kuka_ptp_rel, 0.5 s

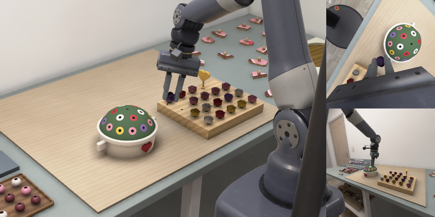R joints 7 32 92 17 60 -157, 485 2 163, -1 25 -97, 63 75 19, 21. Torso joints 530. Base. Camera -461 935 881, 63 -60 -50, -68 -74 3

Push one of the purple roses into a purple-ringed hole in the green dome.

PTP_REL {A1 -11.37, A2 -5.98, A3 10.36, A4 -6.49, A5 -12.38, A6 -3.42}
GRIP(14.5)
